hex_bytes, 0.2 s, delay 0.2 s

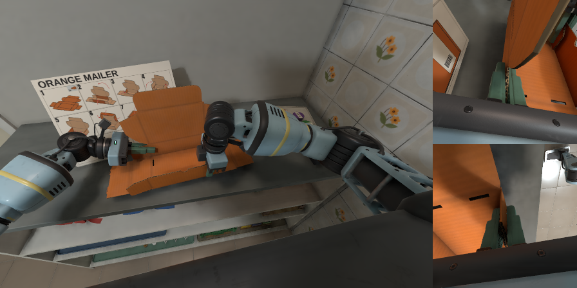R -24 454 287, -16 99 -4, 27 0 -96, 8. L -225 435 366, 91 33 25, 28 -3 -96, 2. Base. Head -12 48. Camera 506, 0 75 67, 100 0 0

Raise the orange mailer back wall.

81D801879800800800EE47898078317F57F1809FD6800800800800800
